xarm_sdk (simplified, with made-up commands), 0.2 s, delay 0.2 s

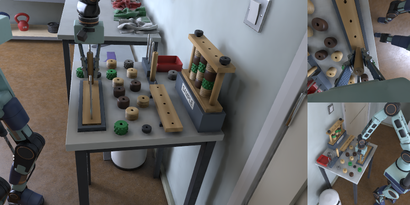R 388 165 70, 0 0 -100, -92 -39 0, 21. Camera 726 -631 541, -9 82 -57, 98 19 11
arm.set_servo_cartesian([388.5, 164.8, 70.2, -179.9, 0.0, -67.2])
arm.set_gripper_position(127)

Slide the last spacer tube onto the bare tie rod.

arm.set_servo_cartesian([388.3, 164.7, 109.2, -179.9, 0.0, -67.2])
arm.set_gripper_position(215)
